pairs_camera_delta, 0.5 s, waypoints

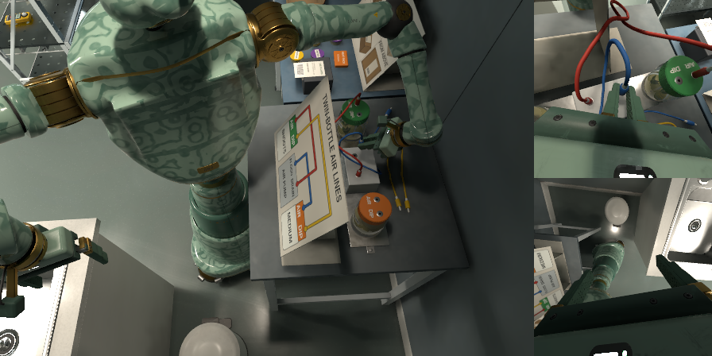R -360 167 653, 5 46 89, -93 34 -13, 110. L 298 -107 1101, -55 9 83, 45 -81 39, 14. Base. Camera 1959, -5 -46 -89

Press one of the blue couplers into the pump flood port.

R: position x=+0 y=+0 z=+0 rotation rx=+0.0 ry=+0.0 rz=+0.0 | L: position x=+2 y=+15 z=+29 rotation rx=+3.4 ry=-7.3 rz=+2.7 grip=-14 | base forward=+0 left=+0 turn_left=+0.0
